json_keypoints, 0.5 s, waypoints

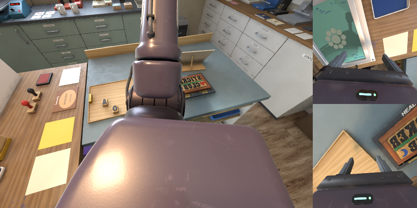R 90 -642 929, 0 -1 -100, -96 29 0, 69. L 507 70 1037, 0 0 -100, 0 -100 0, 110. Base. Head -85 53. Camera 60 -77 1424, 5 -59 -80, -100 -9 0
{"right": {"points": [90.4, -641.3, 1048.6, 132.8, -655.4, 928.5, 47.3, -629.1, 928.6]}, "left": {"points": [507.4, 69.7, 1157.1, 507.3, 4.9, 1036.9, 507.3, 134.9, 1037.2]}, "base": [0.0, 0.0, 0.000], "head": [-1.482, 0.930]}

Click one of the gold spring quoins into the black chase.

{"right": {"points": [200.6, -573.7, 1048.2, 244.9, -565.6, 928.3, 157.2, -582.8, 928.1]}, "left": {"points": [507.5, 69.6, 1156.9, 507.4, 4.7, 1036.9, 507.4, 134.7, 1037.0]}, "base": [0.0, 0.1, 0.000], "head": [-1.480, 0.930]}
